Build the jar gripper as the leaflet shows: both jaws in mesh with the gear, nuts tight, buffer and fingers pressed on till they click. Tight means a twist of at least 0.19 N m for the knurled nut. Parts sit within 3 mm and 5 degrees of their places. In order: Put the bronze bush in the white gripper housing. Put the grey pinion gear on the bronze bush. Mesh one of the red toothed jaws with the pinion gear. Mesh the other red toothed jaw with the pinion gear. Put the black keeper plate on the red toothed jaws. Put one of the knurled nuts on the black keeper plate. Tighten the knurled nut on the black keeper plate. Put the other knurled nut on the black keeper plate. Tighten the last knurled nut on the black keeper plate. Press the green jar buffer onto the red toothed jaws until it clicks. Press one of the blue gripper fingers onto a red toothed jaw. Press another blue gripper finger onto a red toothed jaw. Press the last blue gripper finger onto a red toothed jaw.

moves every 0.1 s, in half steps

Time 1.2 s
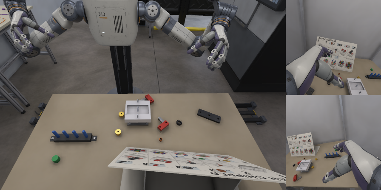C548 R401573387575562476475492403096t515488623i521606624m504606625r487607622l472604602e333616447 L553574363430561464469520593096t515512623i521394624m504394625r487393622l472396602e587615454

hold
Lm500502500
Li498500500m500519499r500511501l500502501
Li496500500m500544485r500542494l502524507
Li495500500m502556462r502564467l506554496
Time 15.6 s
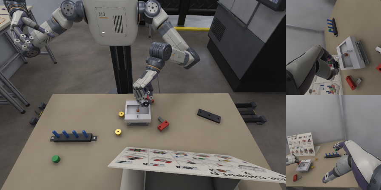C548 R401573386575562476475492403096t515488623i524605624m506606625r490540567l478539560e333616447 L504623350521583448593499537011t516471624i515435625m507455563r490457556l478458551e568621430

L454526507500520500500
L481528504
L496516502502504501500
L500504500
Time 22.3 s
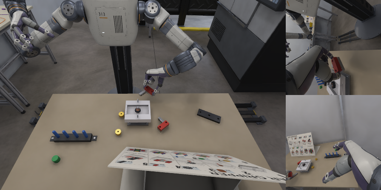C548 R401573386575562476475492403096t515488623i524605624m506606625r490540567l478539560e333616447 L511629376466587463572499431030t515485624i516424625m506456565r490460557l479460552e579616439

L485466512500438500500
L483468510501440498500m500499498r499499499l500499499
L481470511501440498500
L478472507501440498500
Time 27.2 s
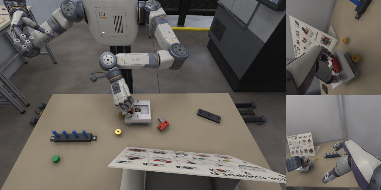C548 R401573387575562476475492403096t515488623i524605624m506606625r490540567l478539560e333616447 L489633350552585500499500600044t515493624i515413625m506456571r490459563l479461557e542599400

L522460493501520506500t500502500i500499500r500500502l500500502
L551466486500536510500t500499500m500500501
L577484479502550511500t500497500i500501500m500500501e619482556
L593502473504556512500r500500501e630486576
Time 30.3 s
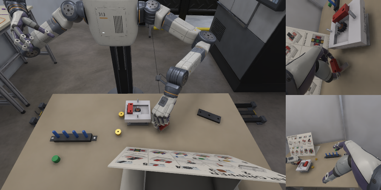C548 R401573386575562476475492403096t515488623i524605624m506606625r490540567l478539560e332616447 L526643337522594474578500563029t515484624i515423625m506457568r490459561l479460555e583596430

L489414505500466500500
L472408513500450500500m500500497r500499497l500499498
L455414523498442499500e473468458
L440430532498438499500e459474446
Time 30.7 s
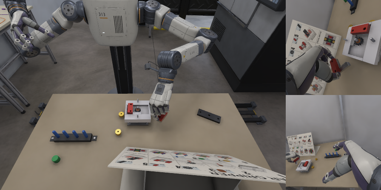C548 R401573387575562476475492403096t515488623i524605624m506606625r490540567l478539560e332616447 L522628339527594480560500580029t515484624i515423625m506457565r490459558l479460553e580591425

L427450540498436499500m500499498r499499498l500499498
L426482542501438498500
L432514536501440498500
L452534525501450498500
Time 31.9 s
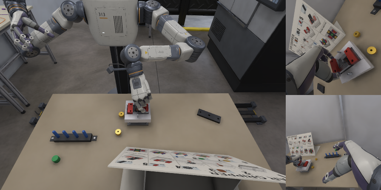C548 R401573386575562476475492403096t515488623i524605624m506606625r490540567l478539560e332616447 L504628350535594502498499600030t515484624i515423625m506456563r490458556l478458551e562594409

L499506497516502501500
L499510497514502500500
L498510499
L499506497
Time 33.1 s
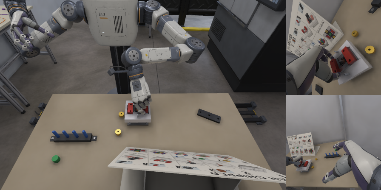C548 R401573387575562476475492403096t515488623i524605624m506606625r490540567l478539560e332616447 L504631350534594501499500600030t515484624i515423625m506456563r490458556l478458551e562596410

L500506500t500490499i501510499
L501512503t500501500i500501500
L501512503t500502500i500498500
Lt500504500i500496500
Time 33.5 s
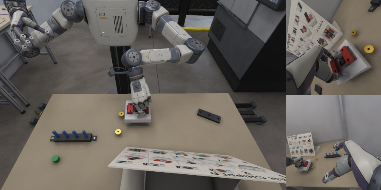C548 R401573386575562476475492403096t515488623i524605624m506606625r490540567l478539560e332616447 L504633350534594500499500600033t515487624i515421625m506456563r490458556l478458551e563596410

Lt500506500i500493500m500501503r500501502l500501501
Lt500506500m500500506r500501506l501503503
Lm500502507r500501505l501502505
Lm500500506
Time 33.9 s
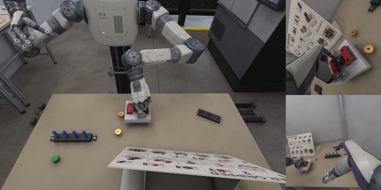C548 R401573387575562476475492403096t515488623i524605624m506606625r490540567l478539560e332616447 L504633350534594500499500600041t515492624i515415625m506457569r490459561l479461555e563597410

Lm500500505r500500502l500500502
L500492500m500499504r500500502l500500502e499488497
L500478500
L501474498t500499500r500500502
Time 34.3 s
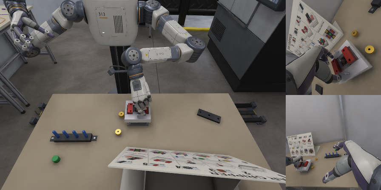C548 R401573386575562476475492403096t515488623i524605624m506606625r490540567l478539560e333616447 L504630350534594500499500600043t515493624i515415625m506456574r490459563l478461557e563595410

L500486500t500498500r500500502l501500502
Lr500500502
Lr500500502
Ll500500501
hold
Lt500502500i501497500m500500504
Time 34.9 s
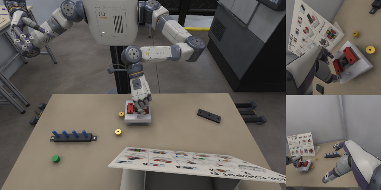C548 R401573387575562476475492403096t515488623i524605624m506606625r490540567l478539560e333616447 L504629350534594500499500600041t515491624i515415625m506456574r490459566l479461559e563594410

Lt500509501i504490501m499495523
Lt500516500i505486501m499472544
Lt500518499i506483499m500449545
Li506489498m501448528
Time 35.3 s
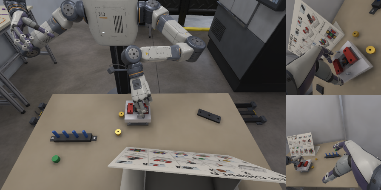C548 R401573387575562476475492403096t515488623i524605624m506606625r490540567l478539560e333616447 L504629350534594501499500600084t515509624i521398625m505421623r490459566l478461559e563594410

Lm502462508
Lm501481500
Lm500492499
Lt500501500
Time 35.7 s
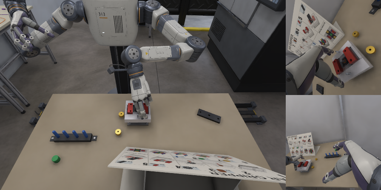C548 R401573387575562476475492403096t515488623i524605624m506606625r490540567l478539560e333616447 L504629350534594500499500600096t515512623i524394624m506394625r490459566l478461559e563594410

L503498499t500490501i500505501m500506500
L523486499501506503500t500484501i500512501m500512500
L547476498500512507500t500486501i500513501m500512500
L580478499500514510500i500511500m500512500
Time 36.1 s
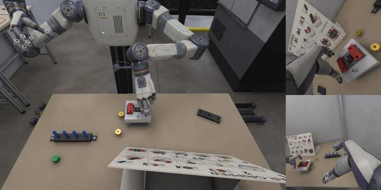C548 R401573386575562476475492403096t515488623i524605624m506606625r490540567l478539560e333616447 L510626350531595499504500600077t515499624i524407626m506406625r490459566l479461559e567593413

L605490499501516513500t500492500i500511500m500512500
L618502498501516513500t500494499i500511500m500512500
L619508496501516513500t500499498i500504500m500505500e579484594
L619512496502516511500t500499499i500504500m500504500
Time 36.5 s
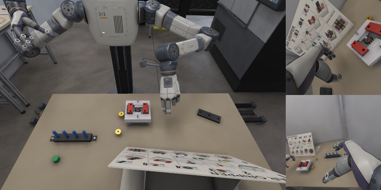C548 R401573387575562476475492403096t515488623i524605624m506606625r490540567l478539560e333616447 L533627349523597497516500599060t515492625i524417626m506417625r490459566l478461559e584591430

L619512496502516511500t500497500
L619516496502516511500t500496500
L619520496503516514500t500498500
L617524495504516512500t500493499i500503499m500504499r500500499l500500499
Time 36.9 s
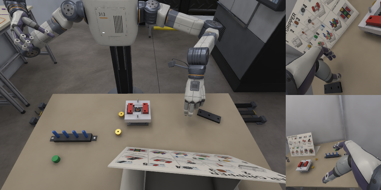C548 R401573387575562476475492403096t515488623i524605624m506606625r490540567l478539560e333616447 L554630348515599497526499597055t515489625i524419626m506419625r490459566l479461559e593588445

L617526495502516511500t500498500i500501500m500502500r500501500l501500500
L616530496502516511500i500499500m500499500
L614532495502516511500
L609536496505516511500i500499500l500500501
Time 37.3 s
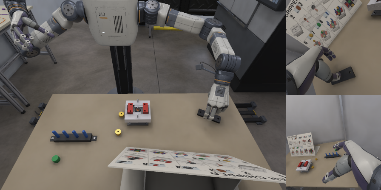C548 R401573387575562476475492403096t515488623i524605624m506606625r490540567l478539560e333616447 L578636347507600498536500593053t515487624i524419625m506420625r490460566l479461559e595588451

L599540497505516511500e492510480
L574536497503514507500
L550528498502510504500
L524516500502506501500
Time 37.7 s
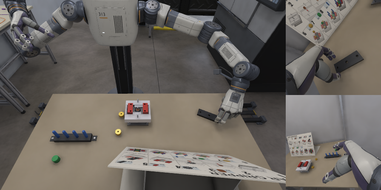C548 R401573386575562476475492403096t515488623i524605624m506606625r490540567l478539560e333616447 L594643347500600500545500589053t515487625i524419625m506419625r490460566l479461560e593590447

hold
hold
L500500500500500500500
hold
hold
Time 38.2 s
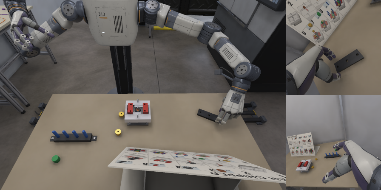C548 R401573387575562476475492403096t515488623i524605624m506606625r490540567l478539560e333616447 L595644347500600500546500589053t515487625i524419625m506419625r490460566l479461560e593591446

L503512499t500495500i500505500m500505500
L503524499
L502530501t500495500i500505500m500505500
L500528500t500496500i500505500m500505500
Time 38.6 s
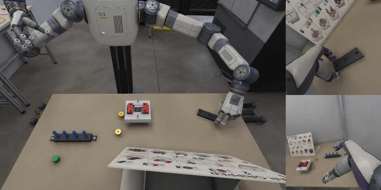C548 R401573387575562476475492403096t515488623i524605624m506606625r490540567l478539560e333616447 L595647347500600500546499589044t515483625i524424625m506424625r490460566l479461560e592592446

L500516500t500496500i500505500m500505500
L500506500t500496500i500505500m500505500
Lt500495500i500505500m500505500
Lt500495500i500505500m500505500
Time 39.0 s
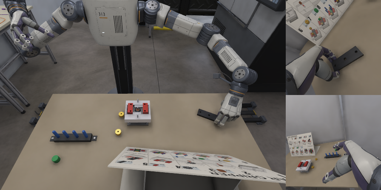C548 R401573387575562476475492403096t515488623i524605624m506606625r490540567l478539560e333616447 L595649347500600500546500589037t515480625i524429626m506429625r490460566l479461560e592593446

Lt500498500i500501500m501500500
Lt501484496i499507498m500505498r500499499l500500498
Lt502470491i498513496m499512495r500500497
Lt504461485i498519494m499518493l501500497
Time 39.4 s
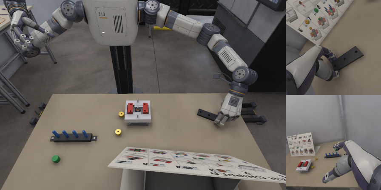C548 R401573387575562476475492403096t515488623i524605624m506606625r490540567l478539560e333616447 L595649347500600500546500589033t515478624i524430625m506430625r490460565l478461559e592593446

Lt504464486r500500497l501499497
R507502500506498494500t500511501i500485501m500488500 L497492501500502500500t504463486i498520494m499519493r500500497
R517508500517494485500 L493470500500508500500r500500497l501499498
R528514502527490475500t500513501i500487500m500488500 L476444496500516500500r500500497l500500498
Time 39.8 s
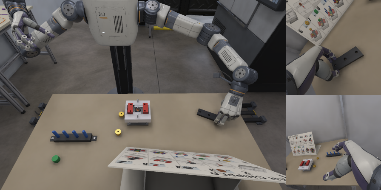C548 R402573387577560478476496403091t515493624i524597626m506600625r490540567l478539560e333616447 L595648347500600500547500588032t515477624i524430625m506430625r490460562l479460556e592592446

R535518502537488467500t500512500i500490500m500488500 L450430495502524501500
R538518504545488463500t500513500i500488500m500488500 L422432493502530501500r500499497l500500498
R540514505549488460500t500512500i500488500m500488500 L409440492502532501500
R540510505550488462500t500511500i500490500m500488500 L402452492501532503500r500499498l500499498e489490471
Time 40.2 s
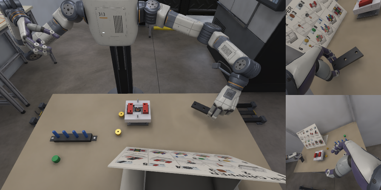C548 R411576388592540502489531406056t515510624i524580625m506583625r490540567l478539560e336619443 L581634346500600501564500577032t515477624i524430625m505431625r490459558l479460553e591590442

R538508504552490463500t500509500i500495500m500495500 L399460492502530504500e486488467
R535506505552490465500t500503500i500497500m500495500 L395466491503530502500
R531504504552490465500t500503500m500497500 L393468490502530501500r500499499l500499499
R530500501552492465500t500501500i500498500m500498500 L391472489502530501500
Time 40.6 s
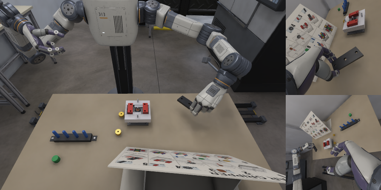C548 R419576390597512519507564424043t515518624i524574626m506576625r490540567l478539560e341623440 L560627344499600502579499561032t515477624i524430625m505431625r490459557l478459552e588589435

R529498500554492467500t500509499i500495499m500496499r500500498l501500498e530524484 L393476490502530501500
R528496497556492468500t500503500i500498500m500498500r500500499l501500500 L393480490502528501500r499499499
R527494496556492470500t500501500i500501500m500499500 L393484490502528501500
R524492492556492470500t500497500l500500501 L393484490503530502500
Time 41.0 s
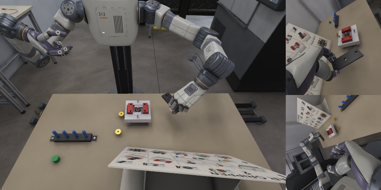C548 R425574390595480523528584454035t515522624i524572625m506573625r490540566l479539559e346627437 L538622342499600503590499544032t515477624i524430625m505431625r490458556l478458551e581589425

R522490489556492470500 L390486491502530504500e450498445
R521488483558494472500 L389490490501530503500e444498443
R522488481557494473500 L390494491502530501500e440494445
R522488479557496473500 L392500492502530501500
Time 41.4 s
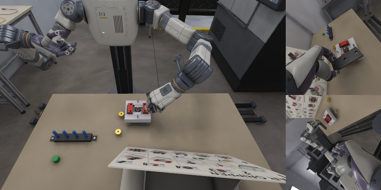C548 R428571387589457515545588488038t515520624i524573625m506573625r490540566l479539560e352630434 L518620340499600504597500526032t515477624i524430625m505431625r489458556l478458551e569589414

R520488475557496473500 L400508490502530501500
R520488470558496474500 L420516494502528501500
R521488466558496474500 L447524496500522500500
R522488460558498474500 L477524499500512500500
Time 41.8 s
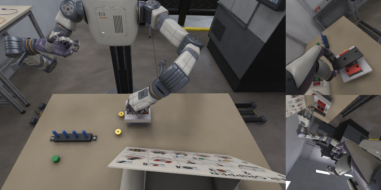C548 R433568380577437493562573528039t515520624i524573625m506573625r490540566l479539560e357634433 L498623338500600505600500504032t515477624i524430625m505431625r489458556l478458551e557590405

R524488458558498474500
R524490454558498474500
R522492450558500474500
R523494445561502474500 L500500500
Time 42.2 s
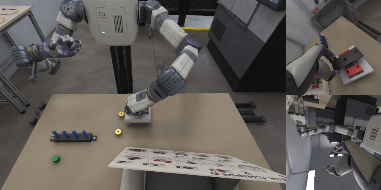C548 R437565369566433466572543554039t515520624i524573625m506573625r490540566l479539560e362636431 L498625339500600505600500502032t515477624i524430625m505431625r489458556l478458551e556591405

R525498442558504474500
R527500439558506474500 L500500500500502500500
R528502437558508474500e522506489
R528504437558508474500e518502488
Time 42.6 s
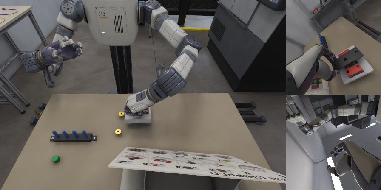C548 R442565355552443437579504561039t515520624i524573625m506573625r490540566l479539560e367638429 L498625338500600505600500502032t515477624i524430625m505431625r489458556l478458551e556591405

R527508439557510476500e507494486 L500498500
R527512439557512476500
R526516440557514476500
R526518443557516476500
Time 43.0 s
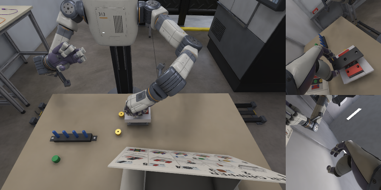C548 R448569341538466414580467549039t515520624i524573625m506573625r490540566l479539560e366634425 L498625338500600505600500502032t515477624i524430625m505431625r489458556l478458551e556591405

R526520450555516477500
R525526456555516477500
R521534459556518475500
R520544460557520476500
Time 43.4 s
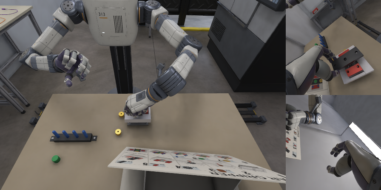C548 R452575331525496403576438522039t515520624i524574625m506573625r490540566l479539560e355613415 L498625338500600505600500502032t515477624i524430625m505431625r489458556l478458551e556591405

R522552467559518477500
R526556476559518480500
R528562483559518480500
R530568491559518480500
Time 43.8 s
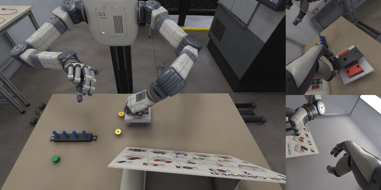C548 R457587326515533407565425484039t515520624i524574625m506573625r490540566l479539560e359603408 L498625338500600505600500502032t515477624i524430625m505431625r489458556l478458551e556591405

R532572500559518480500
R532576507558518482500
R533580512558520482500
R531586521559520484500e551512482
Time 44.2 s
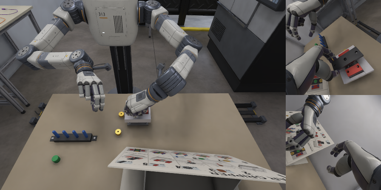C548 R463602327511563423552430451039t515520624i524574625m506573625r490540566l479539560e368605403 L498625338500600505600500502032t515477624i524430625m505431625r489458556l478458551e556591405

R531588529559522487500e549514485
R527588535558524489500e551520489
R522588542557528490500e553526493
R519582544553528493500e549524495
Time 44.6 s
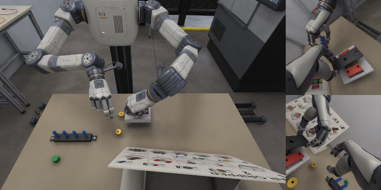C548 R469624335508590458533458416039t515520624i524574625m506573625r490540566l479539560e379609401 L498625338500600505600500502032t515477624i524430625m505431625r489458556l478458551e556591405

R511574544547528498500
R507564543542526502500 Lt503463486i497520494m500518493r500499500
R502556543538526504500
R500548539534524504500
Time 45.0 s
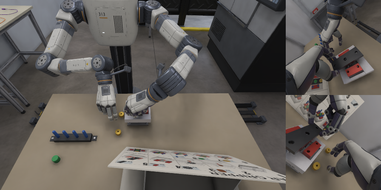C548 R470638345503599487515486402039t515520624i524574625m506573625r490540566l479539560e387614401 L498625338500600505600500502032t515477624i523430625m505431625r490457556l478458551e556591405

R498538532527522504500
R497524522517516504500
R498512511
hold
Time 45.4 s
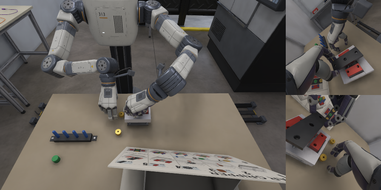C548 R470644351500600500503500400039t515520624i524574625m506573625r490540566l479539560e391616401 L498625338500600505600500502032t515477624i522430625m505431625r490457556l478458551e556591405

R500500500
hold
hold
L499502502503502499500
L498504503506506499500
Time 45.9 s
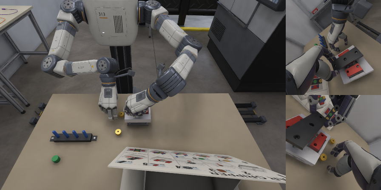C548 R470644351500600499504499400039t515520624i524574625m506573625r490540566l479539560e391616401 L498625339500600506600500501032t515477624i522430625m505431625r490457556l478458551e556591405

L498506503
L499508502
L500510500
L500510500
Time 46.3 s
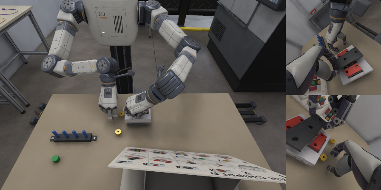C548 R470644351500600499504499400039t515520624i524574625m506573625r490540566l479539560e391616401 L497627339500600508600500499032t515477624i522430625m505431625r490457556l478458551e554591404

L500512500
L500516500
hold
L500504500
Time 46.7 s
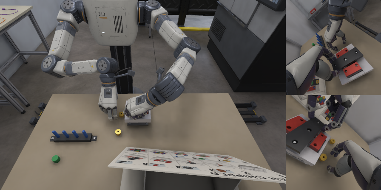C548 R470644351500600499504499400039t515520624i524574625m506573625r490540566l479539560e391616401 L497630339500600508600500499032t515477624i522430625m505431625r490457556l478458551e554593404

hold
Lt502463486
hold
R506504502502500501500t500505500i500495500m500495500 L500504500t502466487i499519494m500517493
R522512503503498499500 L500512500t502467489i499518495m500516494
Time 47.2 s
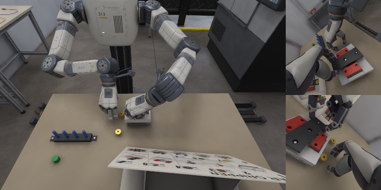C548 R471644351500600500504500400034t515522624i524571625m506571625r490540566l479539560e392616401 L497630339500600508600500499032t514477624i523430625m506431625r490457556l478458551e554593404

R534518504i500495500m500495500 L502518501t501481495i500510498m500509497
R538518501500498500500t500503500i500495500m500495500 L502516501t500498500i499501500m500501500
R529514500t500503500i500495500m500495500 L500510500t500502500i499498500m500498500
Rt500503500i500495500m500495500 L500504500t500504500i499496500m500496500
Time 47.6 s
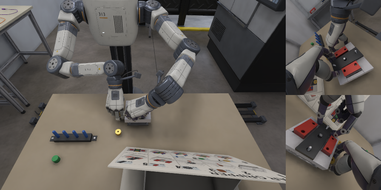C548 R477648351500600500505500400024t515526624i524565625m506565625r490540566l479539560e398617401 L497633339500600508600500499036t514480625i522428626m506429625r490457556l478458551e554594405

Rt500503500i500495500m500495500 Lt500508499i500492499m500491500r500501502l500501501
R500502500t500504500i500495500m500495500 Li501492500m500490501r500503503l501502503
Rt500503499i500498499m500498499e498494496 Lt501504500i501496500m500490501r501503505l500501503
Rt501514496i499494498m500494497r500500498l500500498 Lt501499500i501500500r500501506l501501505
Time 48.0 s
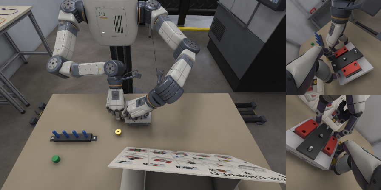C548 R477648351500600500505500400020t515527624i524562626m506562626r490540566l479539560e398617401 L497633339500600508600500499050t514486624i523421625m506422625r490460559l478460554e554594405

Rt502524492i498489496m500490495r500500497 Lm501494501r500500505
R500500500t503527490i498487495m500488494l501500497 Lr500501503l500500503
Rt503527490i498486495m499487494r500500497 Lr500500502l500500502
R497498501r500500497l501501497 L500500500m501497501r500500502l500500502
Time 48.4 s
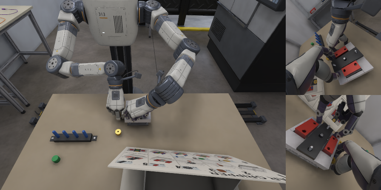C548 R477648351500600500505500400017t515530624i525562625m506562625r490540562l479539556e398617401 L498633339500600508600500499049t515484624i523422625m506419625r490460564l478460558e554594405

R479488498 L500480500501500498500m501498501
R461474497500498500500i497486495r500500497l500500498 L502454501503496499500e503472495
R462448499500486500500l500500498 L513426506510484500500m500504500l501501501
R483424503500470500500r500501497 L533414515521468502500m499505499
